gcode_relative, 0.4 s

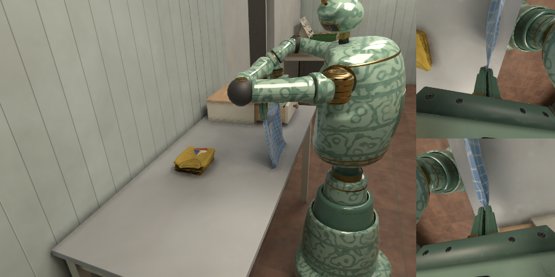R 351 -121 1035, -4 1 -100, 100 0 -4, 3. L 349 107 1038, -3 6 -100, -100 3 3, 2. Base. Camera -22 1318 1558, 43 -79 -43, -90 -43 -9

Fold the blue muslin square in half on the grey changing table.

T1 G91 G1 X45.8 Y0.8 Z-14.8 A-0.1 B2.1 C0.1 S5.0
T2 G91 G1 X45.9 Y-1.0 Z-14.3 A-0.2 B2.0 C-0.1 S3.7
